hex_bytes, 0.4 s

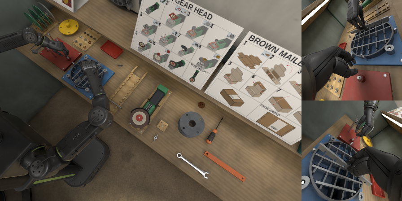R -396 921 527, -4 100 4, -67 -5 74, 0, tips 13 34 104, 21 45 105, 6 45 105, -9 35 47, -18 35 42. L -559 904 646, 4 100 1, -100 4 -4, 14, tips 13 -26 105, 20 -53 106, 5 -53 105, -8 -34 55, -18 -33 50. Base. Camera 1013, 2 94 34, 100 -2 0

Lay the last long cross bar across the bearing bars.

81094E8ED7F7819614FFF8008008008008008008008008008008008008008008007FD803801800800800D34800800800800800800800800800800800800800800800800800800
